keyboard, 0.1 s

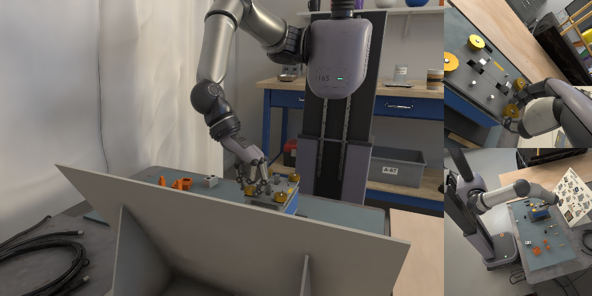R 57 276 595, 0 100 0, 80 0 -59, 18, tips 13 24 104, 20 55 105, 6 56 105, -8 34 52. Base. Camera 1146, 0 31 95, 100 0 0

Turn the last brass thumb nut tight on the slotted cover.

> e11 x15 middle -1 -1 0
